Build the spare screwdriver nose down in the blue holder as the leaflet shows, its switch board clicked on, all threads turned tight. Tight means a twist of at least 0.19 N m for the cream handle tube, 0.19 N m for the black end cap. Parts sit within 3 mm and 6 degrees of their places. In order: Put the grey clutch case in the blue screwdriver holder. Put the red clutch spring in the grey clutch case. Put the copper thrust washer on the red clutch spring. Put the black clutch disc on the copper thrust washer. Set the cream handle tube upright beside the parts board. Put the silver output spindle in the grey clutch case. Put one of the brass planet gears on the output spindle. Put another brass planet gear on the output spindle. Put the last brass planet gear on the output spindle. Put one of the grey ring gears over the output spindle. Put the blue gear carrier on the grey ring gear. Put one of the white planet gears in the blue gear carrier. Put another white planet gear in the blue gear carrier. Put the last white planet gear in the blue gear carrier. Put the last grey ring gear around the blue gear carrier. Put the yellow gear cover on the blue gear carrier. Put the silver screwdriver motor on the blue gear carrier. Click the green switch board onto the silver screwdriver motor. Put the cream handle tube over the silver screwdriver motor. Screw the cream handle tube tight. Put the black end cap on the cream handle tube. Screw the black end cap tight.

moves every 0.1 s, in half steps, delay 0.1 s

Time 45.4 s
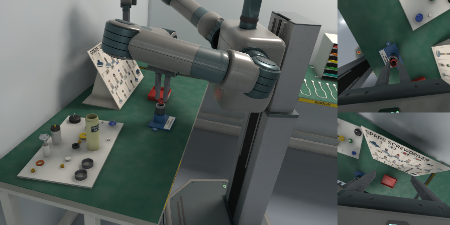C529 R460594606500600500493500600128e510553668 L507645539500600500412500548026e475559463

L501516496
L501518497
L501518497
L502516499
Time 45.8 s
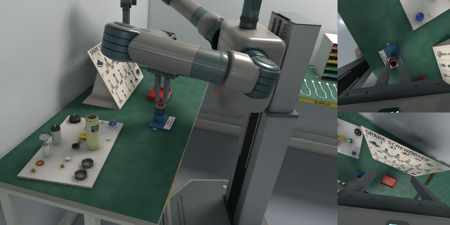C529 R460594606500600500493500600128e510553668 L507647539500600500413500549026e474561462

L502510499
L502506499500500500510
L501500497500500500509
hold
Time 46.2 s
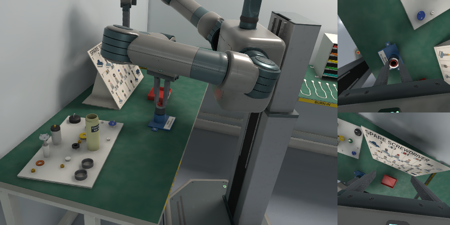C529 R460594606500600500493500600128e510553668 L507649539501600500413500549036e474563463

L501498497
hold
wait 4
L501476497
L495454491
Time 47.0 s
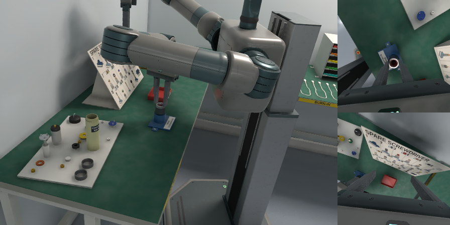C529 R460594606500600500493500600128e510553668 L506649539501600500413500549035e474562462

L475430475
L452422455e516452425
L428432433502502499500
L410448418
